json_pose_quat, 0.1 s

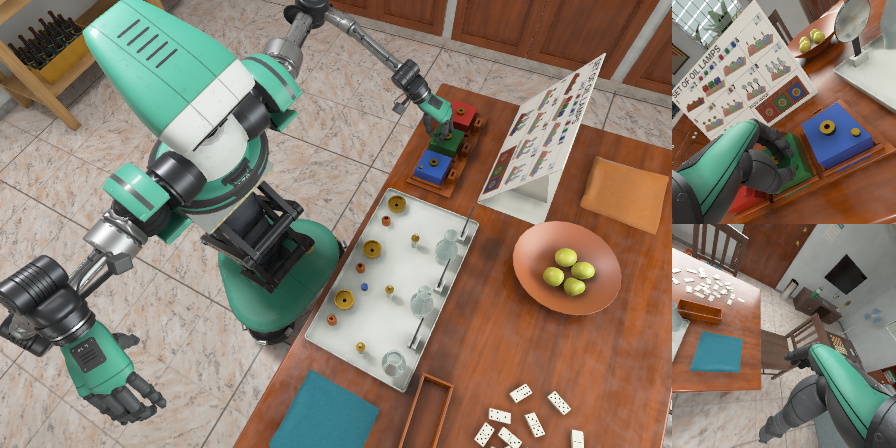R 397 -418 435, 0 0 -100, 94 -34 0, 96, tips 15 -12 123, 21 106 124, 4 106 125, -13 107 122, -28 104 102. L 405 518 89, 6 1 -100, -97 -22 -6, 10, tips 16 -34 125, 24 -59 125, 6 -58 126, -10 -43 56, -22 -41 51. Base. Camera 755 -260 1092, -36 31 -88, 78 62 -10
{"right": {"position": [0.397, -0.418, 0.435], "rotation": [0.001, 0.818, 0.575, -0.002], "gripper": 0.096, "thumb": [0.015, -0.012, 0.123], "index": [0.021, 0.106, 0.124], "middle": [0.004, 0.106, 0.125], "ring": [-0.013, 0.107, 0.122], "little": [-0.028, 0.104, 0.102]}, "left": {"position": [0.405, 0.518, 0.089], "rotation": [0.023, -0.780, 0.625, -0.018], "gripper": 0.010, "thumb": [0.016, -0.034, 0.125], "index": [0.024, -0.059, 0.125], "middle": [0.006, -0.058, 0.126], "ring": [-0.010, -0.043, 0.056], "little": [-0.022, -0.041, 0.051]}, "base": [0.000, 0.000, 0.000]}

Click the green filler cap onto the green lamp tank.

{"left": {"position": [0.405, 0.519, 0.084], "gripper": 0.000, "thumb": [0.016, -0.049, 0.120], "index": [0.022, -0.052, 0.123], "middle": [0.006, -0.050, 0.123], "ring": [-0.011, -0.043, 0.055], "little": [-0.021, -0.041, 0.051]}}
